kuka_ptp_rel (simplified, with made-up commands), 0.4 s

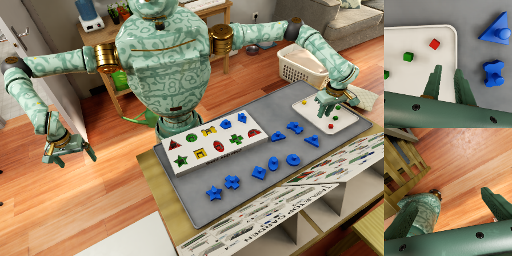R joints 151 74 -146 116 -110 91 -173, 439 -399 121, 0 0 -100, 1 -100 0, 110. L joints 90 93 -87 85 121 -96 24, 397 619 73, 0 0 -100, 4 -100 0, 22. Torso joints 217. Base. Camera 1004 6 789, -68 5 -73, 17 98 -9

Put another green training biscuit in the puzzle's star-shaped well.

R: PTP_REL {A1 0.04, A2 0.05, A3 -0.02, A4 0.02, A5 -0.03, A6 0.03, A7 -0.02}
L: PTP_REL {A1 -2.27, A2 -4.72, A3 0.39, A4 -20.22, A5 2.54, A6 0.94, A7 -17.89}
